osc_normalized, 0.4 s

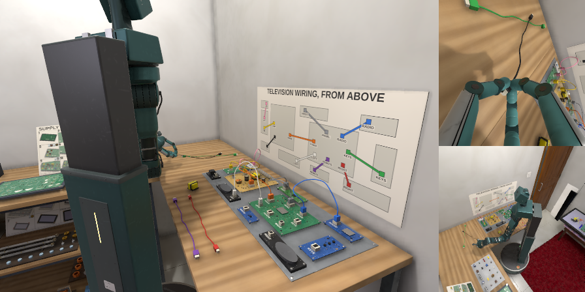R 515 184 890, 56 -52 -64, -37 -85 37, 4, tips 0 -12 151, 5 3 150, -12 7 152. Base. Camera -535 -575 1294, 87 39 -28, 40 -92 -5

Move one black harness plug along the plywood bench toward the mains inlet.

[-0.446, -0.227, -0.039, 0.012, -0.003, 0.026, 0.81, 0.000, 0.000, 0.000, 0.000, 0.000, 0.000, 0.000, 0.000, 0.000, 0.000, 0.000, 0.000]
